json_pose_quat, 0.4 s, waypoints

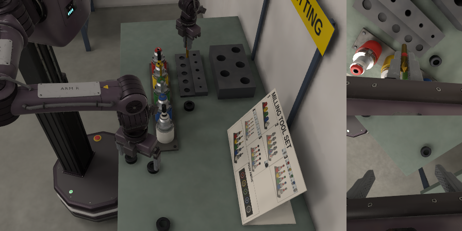R 454 -359 311, -1 0 -100, 98 -20 -1, 110. L 450 311 212, 0 0 -100, 81 -58 0, 11. Base. Camera 696 -850 1174, -17 61 -78, 97 25 -1
{"right": {"position": [0.454, -0.359, 0.311], "rotation": [0.003, -0.775, -0.632, 0.004], "gripper": 0.110}, "left": {"position": [0.450, 0.311, 0.212], "rotation": [0.002, -0.890, -0.456, -0.002], "gripper": 0.011}, "base": [0.000, 0.000, 0.000]}

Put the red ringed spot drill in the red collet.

{"right": {"position": [0.453, -0.359, 0.311], "rotation": [0.001, -0.776, -0.631, 0.004]}, "left": {"position": [0.363, 0.316, 0.229], "rotation": [0.002, -0.986, -0.167, 0.001], "gripper": 0.000}}
